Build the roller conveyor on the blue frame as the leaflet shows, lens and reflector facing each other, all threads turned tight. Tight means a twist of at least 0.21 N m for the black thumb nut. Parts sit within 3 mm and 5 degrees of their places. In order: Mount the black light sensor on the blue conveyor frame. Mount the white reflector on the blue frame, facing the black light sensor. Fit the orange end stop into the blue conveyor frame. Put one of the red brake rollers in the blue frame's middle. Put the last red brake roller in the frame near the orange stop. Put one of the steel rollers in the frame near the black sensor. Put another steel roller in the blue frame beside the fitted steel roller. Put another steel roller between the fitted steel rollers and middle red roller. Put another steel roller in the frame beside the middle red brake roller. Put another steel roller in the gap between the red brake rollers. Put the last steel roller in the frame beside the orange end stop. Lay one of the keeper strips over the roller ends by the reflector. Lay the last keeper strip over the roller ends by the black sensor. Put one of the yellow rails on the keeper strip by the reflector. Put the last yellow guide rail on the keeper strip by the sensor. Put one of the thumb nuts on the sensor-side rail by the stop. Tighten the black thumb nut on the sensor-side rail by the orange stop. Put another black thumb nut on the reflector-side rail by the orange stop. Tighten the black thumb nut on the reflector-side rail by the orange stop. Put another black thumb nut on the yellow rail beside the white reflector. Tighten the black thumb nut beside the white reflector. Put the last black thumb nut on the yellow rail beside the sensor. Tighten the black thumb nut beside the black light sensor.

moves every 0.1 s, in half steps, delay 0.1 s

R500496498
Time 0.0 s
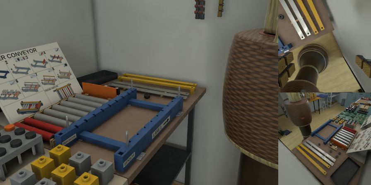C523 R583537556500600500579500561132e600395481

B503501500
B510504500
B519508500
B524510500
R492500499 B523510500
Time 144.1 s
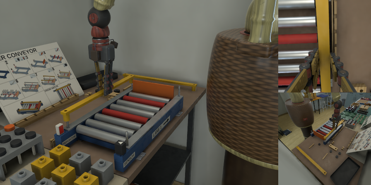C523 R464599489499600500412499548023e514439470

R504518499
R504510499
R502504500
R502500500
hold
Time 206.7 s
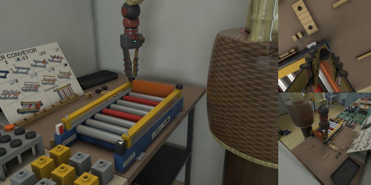C523 R490595536499600500581501558031e535438496

R504498499
hold
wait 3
R502496500
R502496500
hold
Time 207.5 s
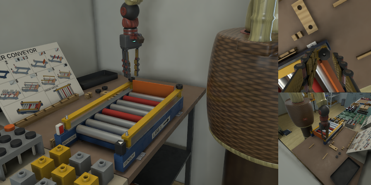C523 R491595536499600500581500558037e535438496

hold
R502504500
R502512500
R502514498
R502510500500500500463
hold
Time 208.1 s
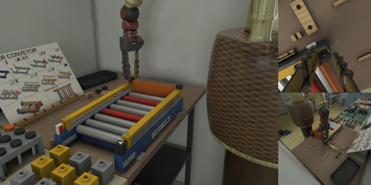C523 R490598536499600500581500558037e534440497

hold
hold
hold
hold
hold
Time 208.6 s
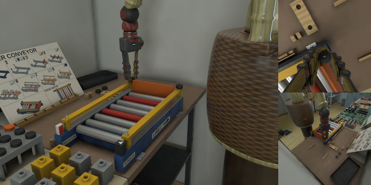C523 R490598536499600500581500558029e534441497

hold
R504496499500504500500
R504496499500522500500
R504496499500542500500
R504496499500552500500
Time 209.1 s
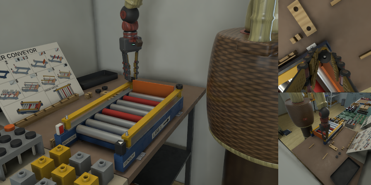C523 R490598536499600500590500545029e534441497

R504496501500552500500
R504496501500540500500
R504496501500528500500
R504496501500522500500
R504496501500520500500
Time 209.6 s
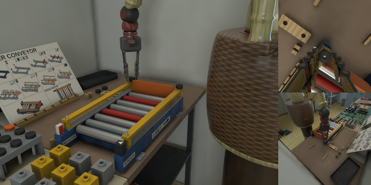C523 R490598536499600500599501514029e534441497

R502496500500498500500
hold
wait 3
R504496501500498500510
hold
hold
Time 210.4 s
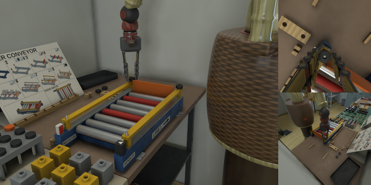C523 R490598536499600500599501514029e534441497

hold
hold
hold
hold
hold
R502480498
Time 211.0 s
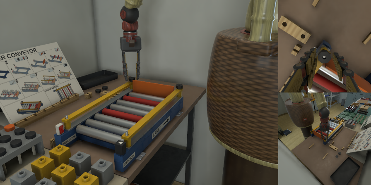C523 R490598536500600500599500515039e534441497

R500462502
R486456516500502500500
R469462532500506500500
R451478552500510500500
R437494566500510500500
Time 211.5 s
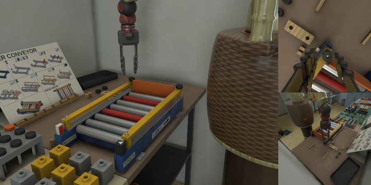C523 R485590541499600501599500512039e533439498

R432506571500510500500
R432508571500512502500
R434512568502512502500
R437520566502510502500
R439532562502510502500
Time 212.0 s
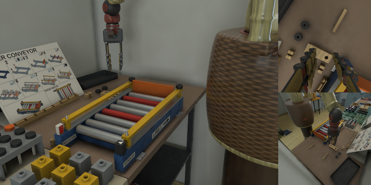C523 R466593561500600500600500501039e525458506

R444546559502510502500
R453562550502510502500
R465572538502510502500
R481568522504510503500
R493556509504508503500
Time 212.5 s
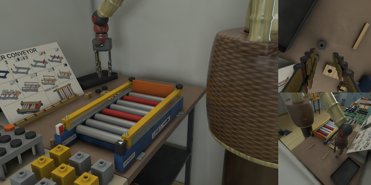C523 R452607574501600499600499492039e520484512

R500536502
R504522499
hold
hold
hold
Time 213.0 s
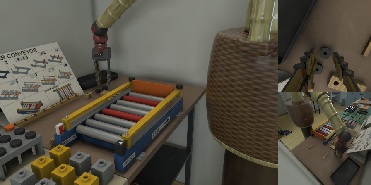C523 R451617575500600500599500489039e519495512

hold
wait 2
R506504499500502502500
R506512499
R506518497
R504518499
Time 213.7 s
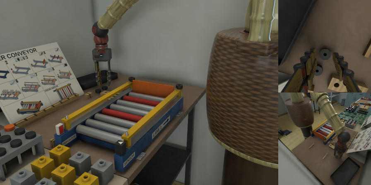C523 R451619575499600500599501488039e519497512

R505516497
R505508497
hold
R504494499
hold
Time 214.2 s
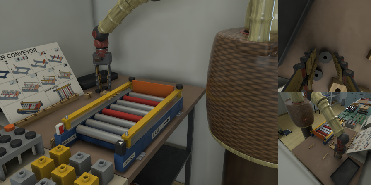C523 R451623575499600500599501488039e520501512

R506496499500500500461
hold
hold
hold
R505494497
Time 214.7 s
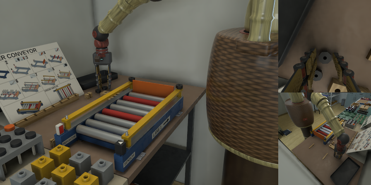C523 R451623576499600500599501488039e520502512

hold
hold
hold
hold
hold
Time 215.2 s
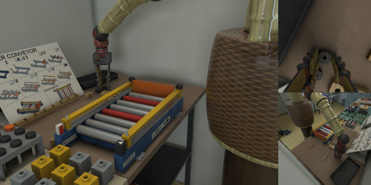C523 R451623575499600500599501488029e520501512

hold
hold
R505480497
R505464495500498500500
R503442490500494500500
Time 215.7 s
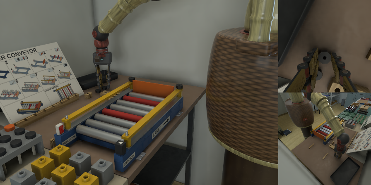C523 R451622575499600500599501488029e520500512

R505430480500490500500
R501416462500486500500
R498416437498484500500
R495426419498484498500
R495440406498484498500
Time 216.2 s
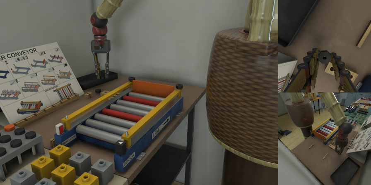C523 R451602565498600501600502500029e518470506

R493454400498482498500
R492462396498482500500
R492472394498484500500
R492478392498484500500
R493482390498484498500
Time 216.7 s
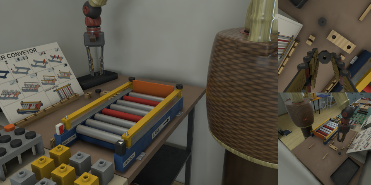C523 R448592537498600501599501516029e516452491

R492484392498482498500
R490488392498482500500
R490492392498484500500
R492494392500484500500
R492496392500484500500
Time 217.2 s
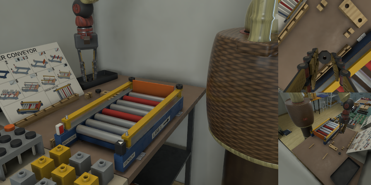C523 R445590507499600501595500531029e513444474

R493496390498484500500
R492496392498482500500
R492498394498482500500
R492498392498484500500
R490496392498484502500
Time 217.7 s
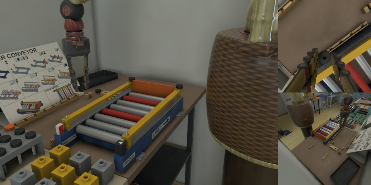C523 R442590480500600501589500545029e511442461

R490496394498484502500
R492498394498484500500
R494500398500484500500
R495504415500486500500
R496508437498490500500
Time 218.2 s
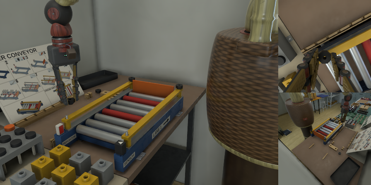C523 R438590448499600501581500559029e508441442

R499512466498494500500
R502512488
R502506498
hold
R504496501500500502500
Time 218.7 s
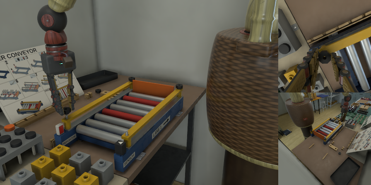C523 R438594442500600500578500562029e507444440

hold
hold
hold
R500498500
R500500502
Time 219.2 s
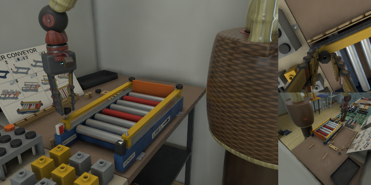C523 R438594442499600500578501562029e507444440

R502502500
R504504501
R504506501500500500500
R502508500
R502508498
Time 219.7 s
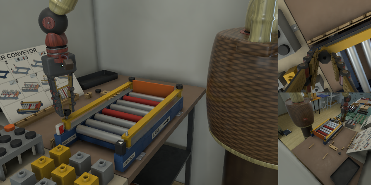C523 R438596442499600500578500562029e506446440

R502506498
R502502500
hold
hold
R502502500500546500500
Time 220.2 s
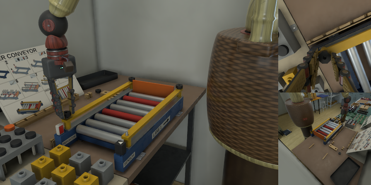C523 R438597442499600500578500562029e505447440

R502500500500590500500
R502498500500606500500
R502498500500608500500
R502496500500608502500
R502496500500600502500
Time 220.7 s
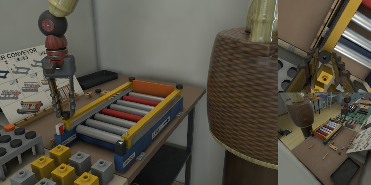C523 R438597442500600500599500484029e505446440

R502496500500562500500
R502496500500522500500
hold
hold
R502496500500500502510
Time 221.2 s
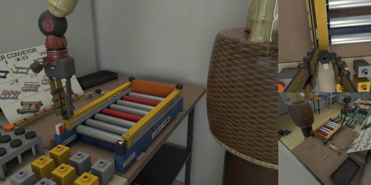C523 R438597442500600500585500448029e505447440

R502496500500500502508
hold
hold
hold
hold
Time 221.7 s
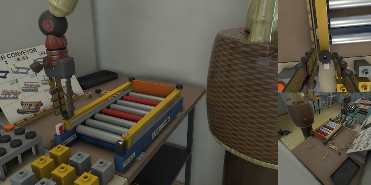C523 R437597442499600500585501448037e506446440

R504494499
R504482499
R504472501502494500500
R503478505506466501500
R505490511510436503463
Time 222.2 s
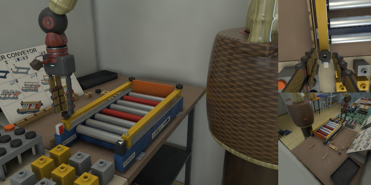C523 R438594442499600501588501452037e507443439

R504496513514424504500
R504496515514422504500
R504496513514420504500
R504496513513420506500
R504496513513422506500
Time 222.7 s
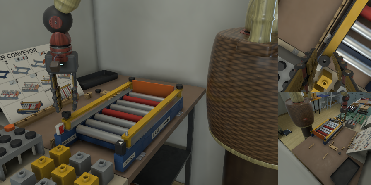C523 R438594446492599509598506516035e509442438

R504496513514428504500
R505500507508454503500
R502502502
R502504500
R502506500
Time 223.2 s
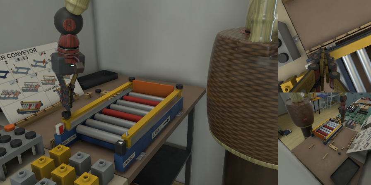C523 R438595448483598511578506563000e510440439

hold
hold
R506504487
R506504473
R496504467
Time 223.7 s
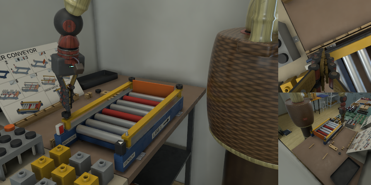C523 R438595447483598511578506563000e510440437

R485504474
R477504491
R475504507
R483504522
R496504530
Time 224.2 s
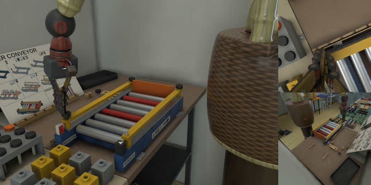C523 R433595443484598511578506563000e508443437

R512504530
R527504522
R535504509
R537504495
R529504480
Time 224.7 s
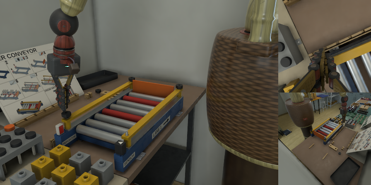C523 R436595449483598511578507563000e510441439

R516504470
R500504472
R487506478
R477504493
R475504507
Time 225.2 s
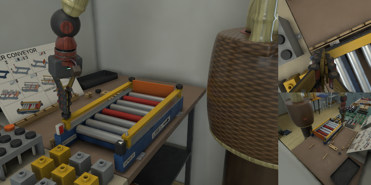C523 R436595443483598511578506563000e509442436

R481504520
R494504529
R512504530
R527504524
R535504509
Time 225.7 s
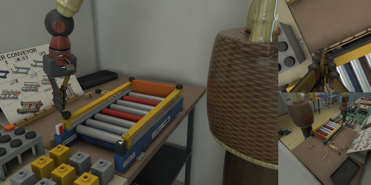C523 R433595448483598511578506563000e508442439

R537504495
R529504480
R516506472
R500506472
R487504478
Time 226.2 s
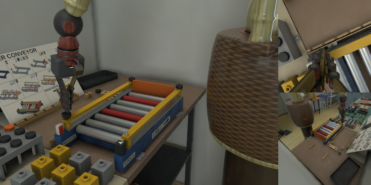C523 R438595445483598511578506563000e510441436

R477504491
R475504505
R481504520
R494504529
R512504532
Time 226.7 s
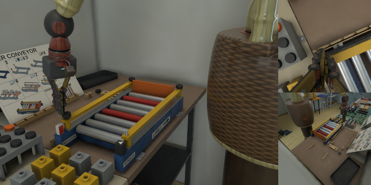C523 R432595445484598511578506563000e507444438

R527504524
R535504509
R537504495
R529506482
R516506472
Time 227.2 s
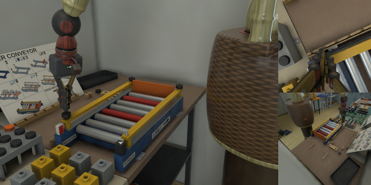C523 R437595448483598511578507562000e510441438

R500506472
R487506476
R477504491
R475504507
R481504522
